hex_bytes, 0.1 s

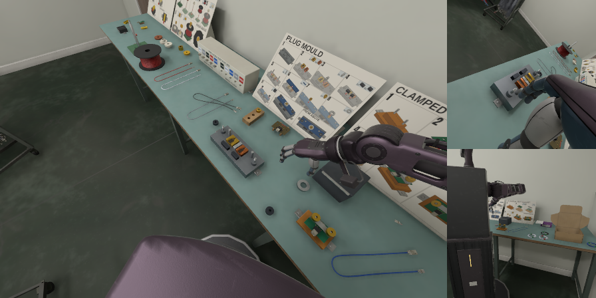R 212 444 235, 0 100 0, -80 0 59, 68, tips 13 -1 104, 20 80 105, 6 80 105, -9 34 56, -18 33 50. Base. Camera 600, 0 84 55, 100 0 0

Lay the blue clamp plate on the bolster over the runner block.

80080080080080080027D8008008008008008008008008008008008008008008007826B780D
